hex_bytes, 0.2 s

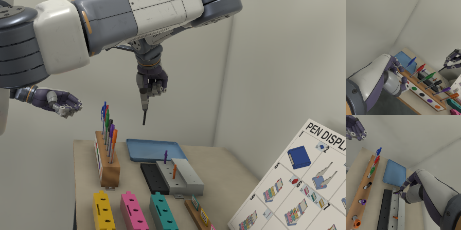R -39 270 1196, 9 100 0, 12 -1 99, 0, tips 15 38 124, 17 55 125, 7 45 66, -10 41 59, -21 41 53. L -254 346 1323, 77 34 -55, -58 0 -82, 7, tips 18 -31 106, 18 -63 108, 6 -44 74, -10 -41 66, -22 -39 60. Camera 1245, 3 23 97, 99 -13 0

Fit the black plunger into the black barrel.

9D379E73180F7FD8F1FFF800800800800800800800800800800800800800800800800800800800800800ECC800800800800800800800800800800800800800800800
